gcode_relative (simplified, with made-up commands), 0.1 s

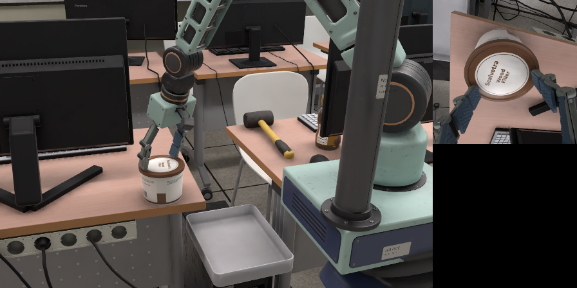R 456 326 832, 29 16 -94, -47 88 1, 88. Camera -605 518 1339, 87 -28 -40, -30 -95 1

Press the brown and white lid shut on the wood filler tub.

G91 G1 X0.0 Y-0.1 Z5.0 A0.1 B-0.6 C0.0 S83.0
